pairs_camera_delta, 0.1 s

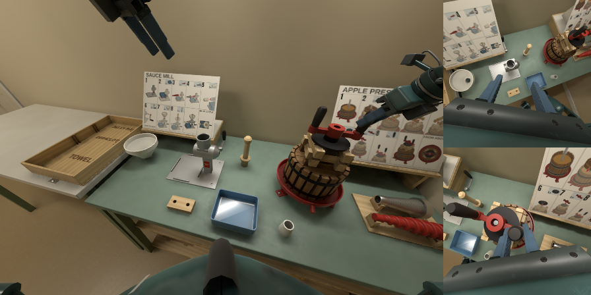R 423 -76 430, -12 37 92, 97 -17 20, 24. L -137 -215 325, 35 44 82, 70 46 -55, 60. Base. Head 0 40. Camera 563, 0 -77 -64

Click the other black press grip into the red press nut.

R: position x=+0 y=+16 z=+13 rotation rx=-1.3 ry=-0.3 rz=+0.1 grip=-24 | L: position x=+1 y=-1 z=+2 rotation rx=-0.1 ry=+0.0 rz=+0.0 | base forward=+0 left=+0 turn_left=+0.0 | head pan=-0.2 tilt=+0.0
